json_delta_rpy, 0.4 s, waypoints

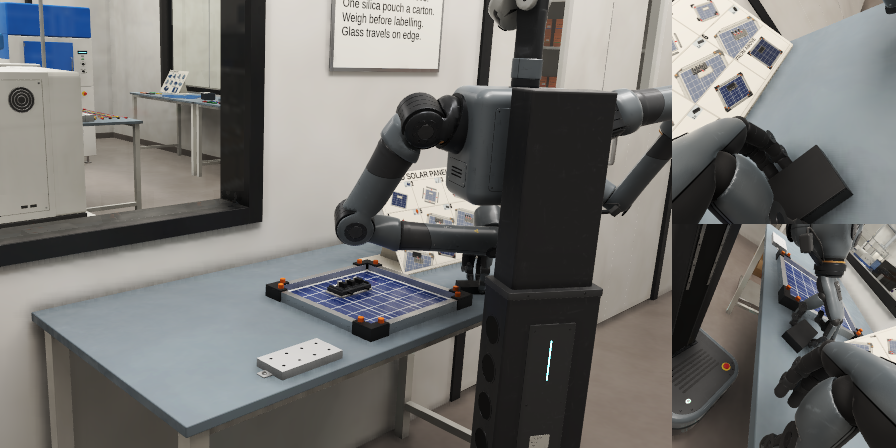R 297 -294 75, 0 0 -100, -9 100 0, 39, tips 17 19 124, 26 75 125, 6 74 125, -13 40 66. L 285 -48 24, 0 0 -100, -99 16 0, 52, tips 16 -10 124, 26 -79 125, 6 -79 124, -13 -40 66. Base. Camera -1377 763 620, 94 -23 -24, -23 -97 4

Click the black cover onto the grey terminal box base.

{"right": {"position": {"x": 0.2, "y": 0.1, "z": -0.2}, "thumb": {"thumb_x": -0.1, "thumb_y": 0.1, "thumb_z": 0.0}, "index": {"index_x": -0.1, "index_y": 0.1, "index_z": 0.0}, "ring": {"ring_x": -0.1, "ring_y": 0.0, "ring_z": 0.1}}, "left": {"position": {"x": 1.8, "y": 0.4, "z": 27.4}, "rotation": {"roll": 0.0, "pitch": 0.0, "yaw": -2.9}, "grip": 0.35, "thumb": {"thumb_x": 3.1, "thumb_y": -35.0, "thumb_z": -7.5}, "index": {"index_x": -1.0, "index_y": 17.2, "index_z": -3.1}, "middle": {"middle_x": 0.0, "middle_y": 17.7, "middle_z": -4.3}, "ring": {"ring_x": 0.0, "ring_y": -0.1, "ring_z": -4.8}}, "base": {"forward": 0.1, "left": 0.0, "turn_left": 0.0}}
